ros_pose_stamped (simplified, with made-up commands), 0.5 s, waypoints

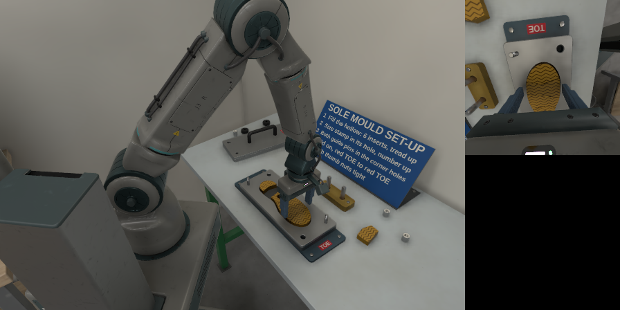R 261 -330 61, 3 3 -100, -66 75 0, 79. Base. Camera -366 -315 711, 78 20 -59, 18 -98 -9
pose: {position: {x: 0.2608, y: -0.3300, z: 0.0608}, orientation: {x: -0.355, y: 0.935, z: 0.009, w: 0.020}}
gripper: {position: 0.0789}
base: {forward: 0.0000, left: 0.0000, turn_left: 0.000}

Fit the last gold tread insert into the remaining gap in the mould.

pose: {position: {x: 0.2522, y: -0.3917, z: 0.1005}, orientation: {x: -0.352, y: 0.927, z: -0.046, w: -0.120}}
gripper: {position: 0.0700}
base: {forward: -0.0001, left: 0.0000, turn_left: 0.000}
